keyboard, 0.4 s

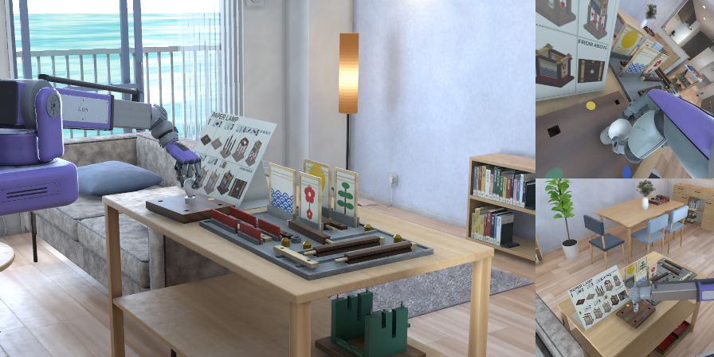R -245 525 2403, 0 100 1, 90 1 -43, 27, tips 16 25 122, 24 68 123, 6 68 122, -8 29 64, -17 31 57. Base. Camera 1399, 0 21 98, 100 1 0

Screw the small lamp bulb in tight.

> a1 e39 x14
